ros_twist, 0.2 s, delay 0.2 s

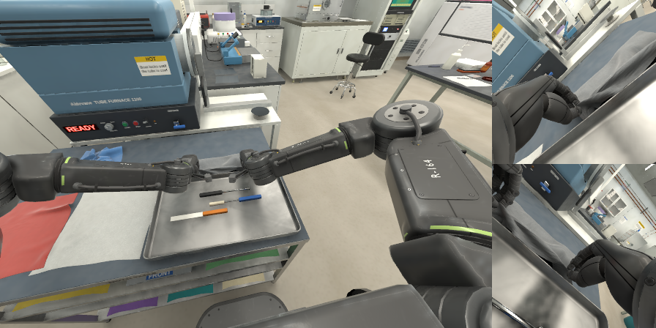R 548 -91 50, 29 1 -96, 96 5 29, 0, tips 13 38 103, 17 49 105, 3 46 104, -10 43 102, -23 45 92. L 573 90 37, 29 -2 -96, -96 6 -29, 0, tips 13 -37 102, 17 -49 105, 3 -47 104, -11 -45 102, -23 -46 92. Base. Camera 133 -15 505, 68 -13 -72, -19 -98 0

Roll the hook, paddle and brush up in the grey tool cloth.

right_twist: {linear: {x: 0.000, y: 0.000, z: 0.000}, angular: {x: 0.01, y: 0.03, z: 0.00}}
right_gripper: {position: 0.000}
right_thumb: {thumb_x: 0.000, thumb_y: 0.000, thumb_z: 0.000}
right_index: {index_x: 0.000, index_y: 0.000, index_z: 0.000}
right_middle: {middle_x: 0.000, middle_y: 0.000, middle_z: 0.000}
right_ring: {ring_x: 0.000, ring_y: 0.000, ring_z: 0.000}
right_little: {little_x: 0.000, little_y: 0.000, little_z: 0.000}
left_twist: {linear: {x: 0.000, y: 0.000, z: 0.000}, angular: {x: 0.00, y: 0.00, z: 0.00}}
left_gripper: {position: 0.000}
left_thumb: {thumb_x: 0.000, thumb_y: 0.000, thumb_z: 0.000}
left_index: {index_x: 0.000, index_y: 0.000, index_z: 0.000}
left_middle: {middle_x: 0.000, middle_y: 0.000, middle_z: 0.000}
left_ring: {ring_x: 0.000, ring_y: 0.000, ring_z: 0.000}
left_little: {little_x: 0.000, little_y: 0.000, little_z: 0.000}
cmd_vel: {linear: {x: 0.000, y: 0.000}, angular: {z: 0.00}}
